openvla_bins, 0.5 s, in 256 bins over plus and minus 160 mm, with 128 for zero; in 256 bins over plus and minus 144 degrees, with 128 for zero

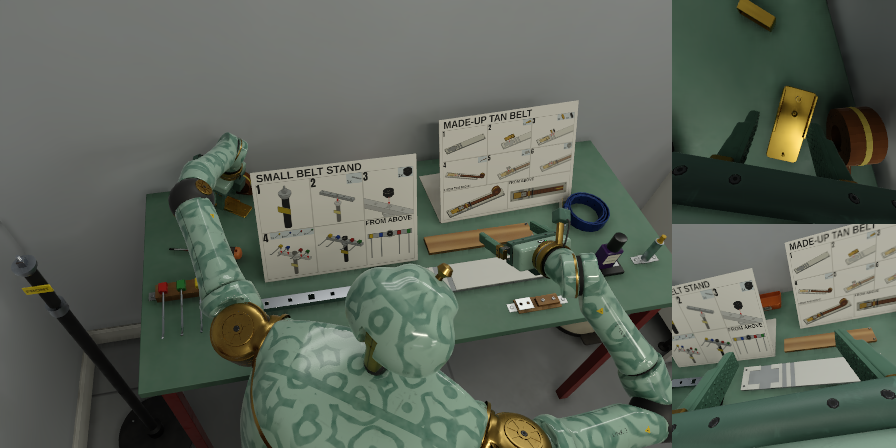R 366 19 1095, -27 -34 90, 96 -20 21, 110. L -314 -75 1496, -22 54 81, 39 -71 58, 56. Base. Camera 1188, 3 -62 -79

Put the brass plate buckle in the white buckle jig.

128 142 147 128 128 128 255 128 129 129 128 128 128 129 128 128 128
